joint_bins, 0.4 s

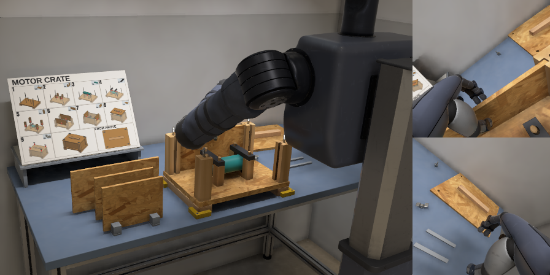R joints 36 58 -33 85 55 -59 15, 603 -439 200, 0 0 -100, 100 -1 0, 63, tips 15 8 124, 24 85 125, 6 85 125, -10 40 66, -21 39 59. L joints 51 7 -56 74 16 -74 52, 650 0 169, 3 -3 -100, -100 1 -3, 34, tips 14 -22 125, 23 -71 126, 5 -71 126, -10 -40 66, -22 -39 60. Torso joints 776. Base. Camera -695 806 737, 81 -47 -35, -49 -87 4

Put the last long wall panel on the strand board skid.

128 128 128 128 128 128 128 167 128 128 128 128 128 128 128 128 128 128 128 128 128 128 128 130 128 129 130 129 124 127 91 128 128 128 128 128 128 129 129 128 128 128 128 128 128 128 128 128 128 128
